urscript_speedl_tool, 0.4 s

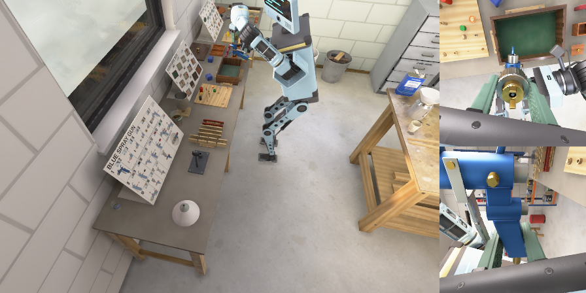R 193 1034 1653, -11 8 -99, -24 97 10, 28. L 118 912 1686, -1 100 2, 55 -1 83, 44. Base. Camera 2079, 0 79 61, 100 -1 0

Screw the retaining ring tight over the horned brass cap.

speedl(in_tool([0.000, 0.000, 0.000, 0.00, 0.00, 0.00]), a=5) # right
rq_move(254) # right
speedl(in_tool([0.001, -0.001, 0.003, -0.01, -0.01, 2.04]), a=5) # left
rq_move(165) # left
set_base([0.000, 0.000, 0.000])
